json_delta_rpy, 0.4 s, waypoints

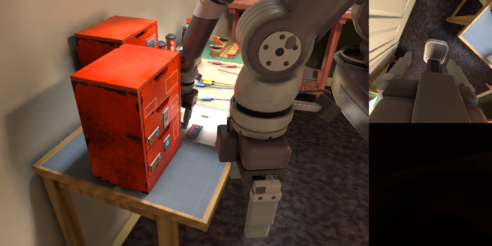R 496 -377 49, 14 -6 -99, 89 -43 16, 54. L 412 156 271, 0 0 -100, 0 -100 0, 94. Base. Camera 514 440 591, -4 -83 -56, -100 6 -1

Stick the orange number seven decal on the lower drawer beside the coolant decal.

{"right": {"position": {"x": -61.4, "y": 43.9, "z": 27.4}, "rotation": {"roll": -9.0, "pitch": -22.4, "yaw": 1.7}, "grip": 0.46}, "left": {"position": {"x": -0.2, "y": 0.1, "z": 0.1}, "rotation": {"roll": -0.1, "pitch": -0.1, "yaw": 0.0}}}
